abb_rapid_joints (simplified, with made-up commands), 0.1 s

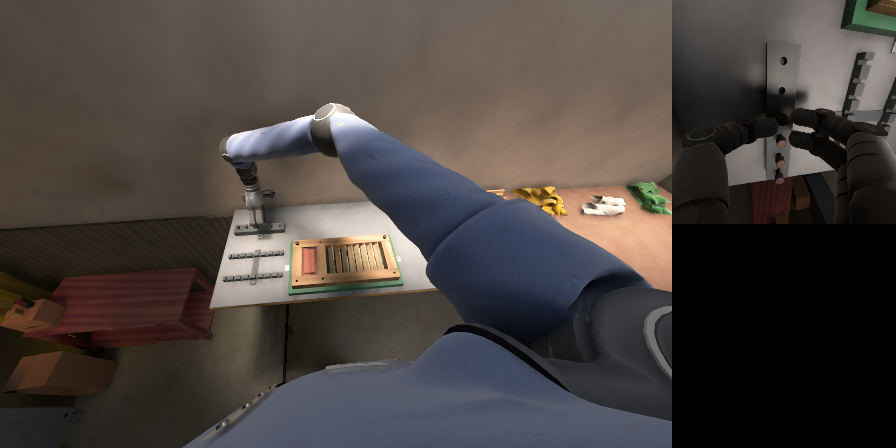R joints 85 -5 -117 50 -71 23 -22, 849 134 56, -21 4 -98, -96 17 21, 13, tips 0 -18 159, 15 17 160, -15 17 160. Torso joints 936. Base. Head -15 50. Camera 133 -22 846, 61 -17 -77, -26 -97 0
MoveAbsJ [84.6,-4.8,-116.6,50.3,-70.8,23.1,-22.4], v10, fine, tool0;
g_MoveTo 12.9;
Set_thumb [0.0,-18.4,158.7];
Set_index [15.2,17.1,159.7];
Set_middle [-15.2,16.9,159.6];
Set_torso [935.6];
Set_base [0.0,0.0,0.0];
Set_head [-15.1,50.5];

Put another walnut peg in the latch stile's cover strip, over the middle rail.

MoveAbsJ [83.8,-5.1,-116.9,49.6,-70.3,22.8,-22.6], v80, fine, tool0;
g_MoveTo 13.3;
Set_thumb [0.0,-18.6,158.9];
Set_index [15.2,17.3,159.9];
Set_middle [-15.2,17.2,159.8];
